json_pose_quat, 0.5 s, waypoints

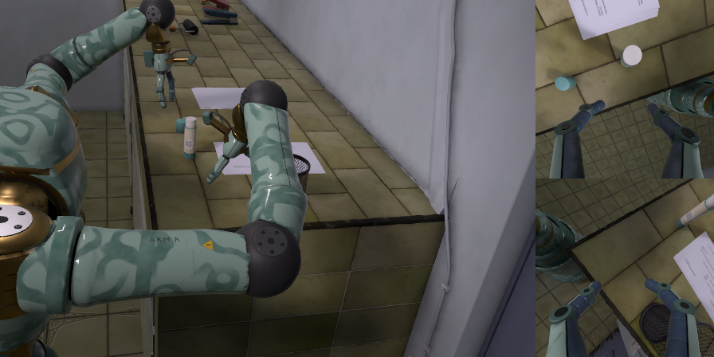R 342 127 106, -25 46 -85, 54 80 28, 43, tips 0 -29 97, 0 25 97. L 286 398 119, 12 -10 -99, -39 -92 5, 42, tips 0 28 97, 0 -25 97. Camera 177 -639 527, 28 83 -48, 96 -25 11
{"right": {"position": [0.342, 0.127, 0.106], "rotation": [0.186, -0.250, -0.929, -0.199], "gripper": 0.043, "thumb": [0.000, -0.029, 0.097], "index": [0.000, 0.025, 0.097]}, "left": {"position": [0.286, 0.398, 0.119], "rotation": [0.040, 0.978, -0.194, 0.070], "gripper": 0.042, "thumb": [0.000, 0.028, 0.097], "index": [0.000, -0.025, 0.097]}}

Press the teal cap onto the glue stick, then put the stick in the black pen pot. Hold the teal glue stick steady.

{"right": {"position": [0.333, 0.206, 0.102], "rotation": [0.308, -0.414, -0.788, -0.335], "gripper": 0.047, "index": [0.000, 0.028, 0.097]}, "left": {"position": [0.307, 0.461, 0.126], "rotation": [0.070, 0.929, -0.341, 0.123], "gripper": 0.046, "thumb": [0.000, 0.029, 0.097], "index": [0.000, -0.028, 0.097]}}
